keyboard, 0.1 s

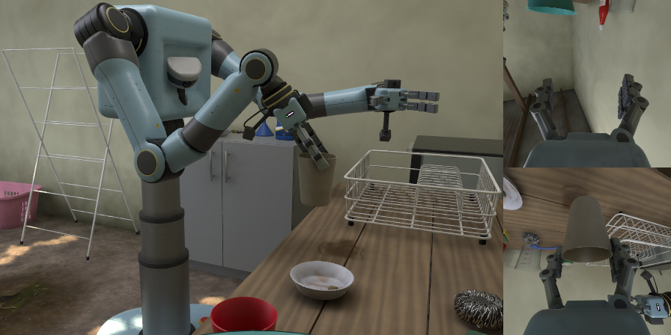R 144 169 834, 56 83 -2, 5 -1 100, 76. L 331 50 897, -6 1 -100, 100 1 -6, 104. Camera 348, 0 21 98, 100 0 0

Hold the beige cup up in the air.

R> d15 r15 s3 x4
